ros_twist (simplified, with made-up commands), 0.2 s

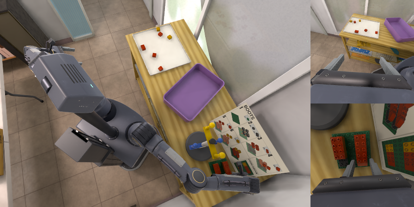R 180 -778 49, 10 10 -99, 72 -70 0, 44. L 217 422 318, 71 -34 -62, -43 -90 0, 110. Base. Camera -43 -319 1156, 31 18 -94, 55 -83 2

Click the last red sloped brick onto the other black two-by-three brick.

right_twist: {linear: {x: -0.008, y: 0.000, z: 0.119}, angular: {x: 0.00, y: 0.00, z: 0.00}}
right_gripper: {position: 0.044}
left_twist: {linear: {x: 0.000, y: 0.000, z: 0.000}, angular: {x: 0.00, y: 0.00, z: 0.00}}
left_gripper: {position: 0.110}
cmd_vel: {linear: {x: 0.000, y: 0.000}, angular: {z: 0.00}}
